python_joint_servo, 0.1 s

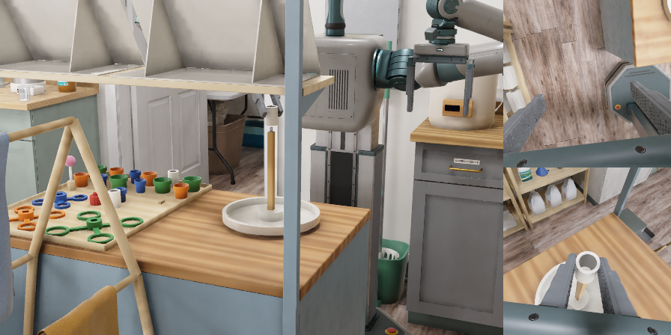R joints 118 33 -102 122 -104 48 53, 602 14 299, 49 51 -71, 73 -69 0, 33. L joints 123 71 -93 121 -66 108 -127, 427 401 303, 0 0 -100, 0 -100 0, 128. Torso joints 721. Base. Camera 2226 708 618, -88 -41 -26, -42 91 0
right.servo_j([2.051, 0.584, -1.788, 2.121, -1.815, 0.845, 0.929])
right.gripper.move(0.033)
left.servo_j([2.150, 1.247, -1.627, 2.115, -1.146, 1.888, -2.209])
left.gripper.move(0.128)
torso.move(0.721)
base.move(0.000, 0.000, 0.000)

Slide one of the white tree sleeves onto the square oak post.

right.servo_j([2.029, 0.584, -1.794, 2.128, -1.844, 0.843, 0.944])
right.gripper.move(0.000)
